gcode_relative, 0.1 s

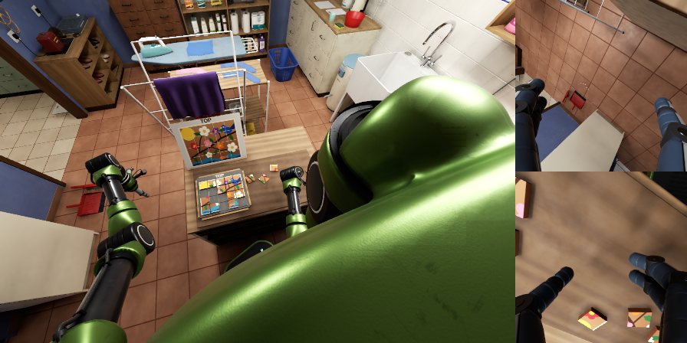R 303 -453 77, 2 -6 -100, -21 98 -6, 67, tips 0 -42 146, 12 41 147, -12 41 147. L 727 221 214, 48 0 -88, -88 0 -48, 126, tips 0 75 145, 12 -74 147, -12 -74 147. Base. Head -37 61. Camera 86 -39 987, 38 -29 -88, -60 -80 0

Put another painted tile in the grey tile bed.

T1 G91 G1 X-12.2 Y-23.6 Z-1.2 A0.5 B0.2 C-4.5 S67.2
